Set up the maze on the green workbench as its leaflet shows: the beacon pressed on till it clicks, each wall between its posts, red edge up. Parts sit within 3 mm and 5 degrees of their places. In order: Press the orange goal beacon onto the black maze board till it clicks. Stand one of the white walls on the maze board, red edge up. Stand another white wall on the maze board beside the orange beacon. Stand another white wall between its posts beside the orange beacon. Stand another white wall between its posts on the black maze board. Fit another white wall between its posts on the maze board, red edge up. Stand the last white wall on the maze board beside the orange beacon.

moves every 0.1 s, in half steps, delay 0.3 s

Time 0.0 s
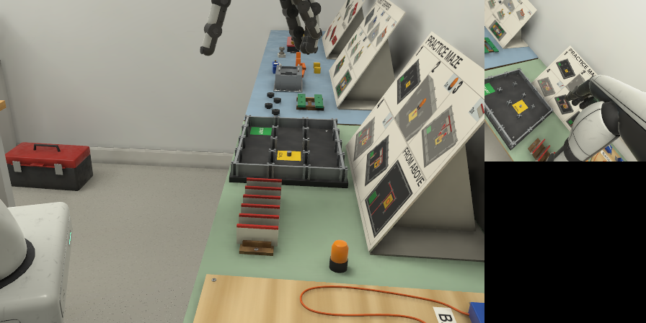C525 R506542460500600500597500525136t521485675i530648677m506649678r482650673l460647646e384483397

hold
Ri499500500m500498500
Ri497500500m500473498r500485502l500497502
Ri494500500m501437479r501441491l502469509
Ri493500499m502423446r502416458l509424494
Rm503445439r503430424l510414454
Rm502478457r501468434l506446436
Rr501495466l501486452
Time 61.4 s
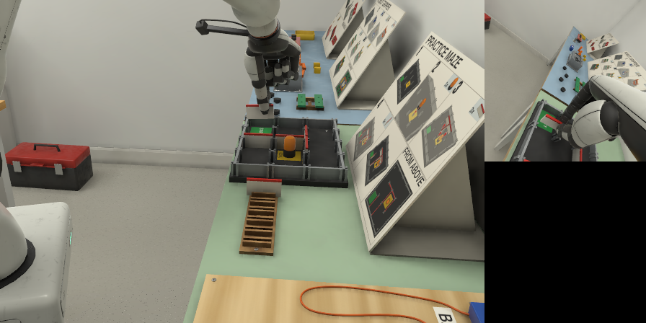C525 R513589522508599506521492597000t521557676i523578678m509564589r485560580l469559573e428490426

R495506496496490489500
R497510497
R499512497
R499510497
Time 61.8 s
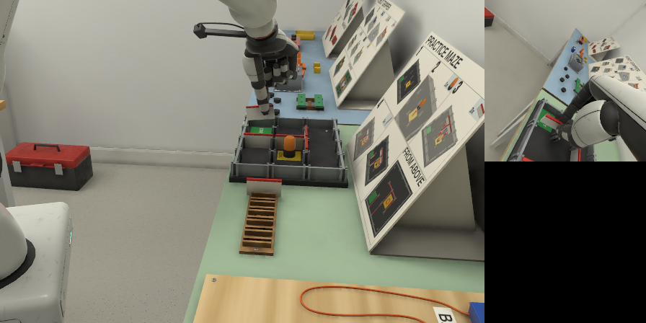C525 R513589521513599506516492598000t521557676i523578678m509564589r485560580l469559573e427489426

R499510497
R499508497
R496504498
R495500498
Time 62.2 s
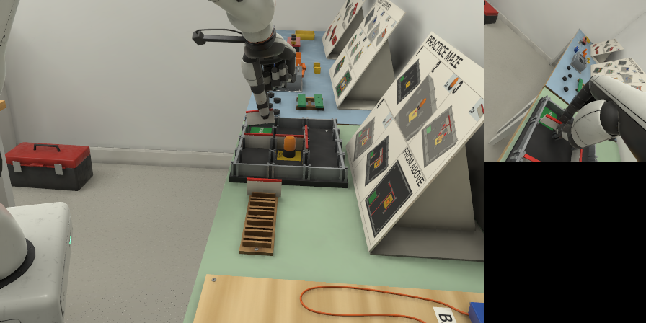C525 R513591521515599505515493599000t521557676i523578678m509564589r485560580l469559573e428490426

R497502497500500504500
R503506497501500512500
R508512497502500514500
R508518497502500514500
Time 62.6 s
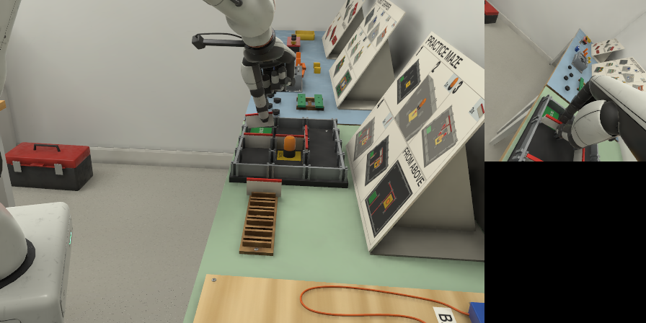C525 R512593521514599505515493599000t521557676i523578678m509564589r485560580l469559573e428490427

R506520496501500512500
R503518497500500509500
R501512498
R501508498
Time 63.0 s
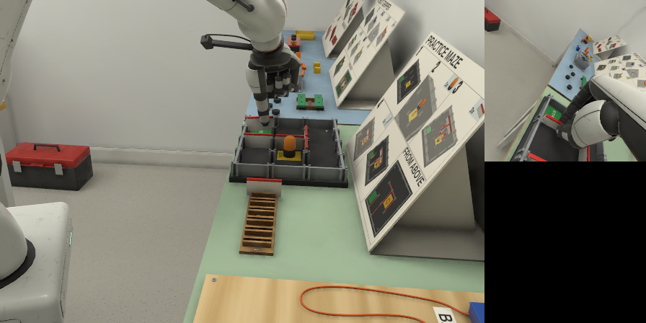C525 R513596521505600506515493599000t521558676i523578678m509564589r485560580l469559573e433492429

hold
hold
R499500497t501509497i501492497
R499498497t500499500i500499500
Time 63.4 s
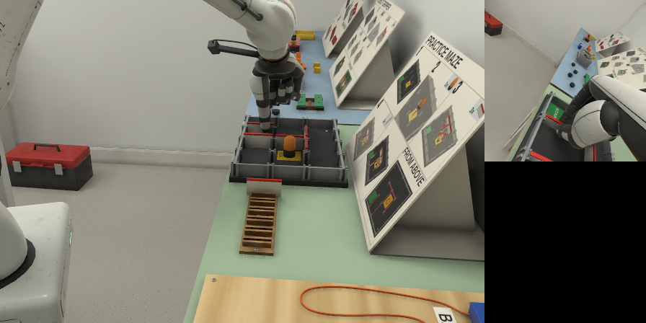C525 R513599521501600506516494599000t521557676i523578678m509564589r485560580l469559573e436494430

Ri500501500
R499498497t500499500i500502500
Rt500499500i500502500
Rt500498500i499503500
Rt500497500i499503500
Rt500496500m500499502r500499501l500499501
